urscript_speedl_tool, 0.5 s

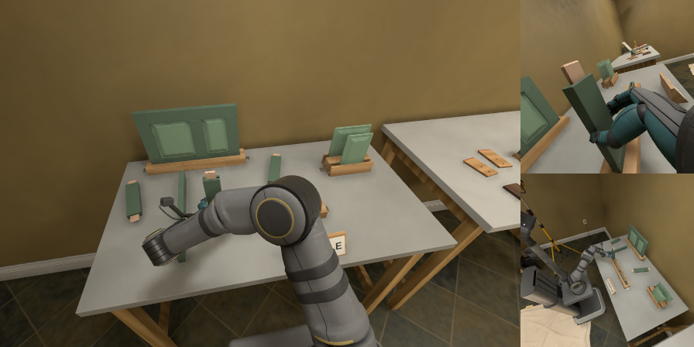R -130 525 463, -13 40 91, 99 -2 15, 37, tips 13 13 104, 17 62 105, 3 64 105. Base. Camera 663, 0 68 74, 100 0 0

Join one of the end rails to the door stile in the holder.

speedl(in_tool([-0.001, 0.000, 0.000, 0.00, 0.00, 0.00]), a=5)
rq_move(121)
set_thumb([-0.005, -0.086, 0.030])
set_index([0.000, 0.053, 0.015])
set_middle([0.000, 0.039, 0.011])
set_base([0.000, 0.000, 0.000])
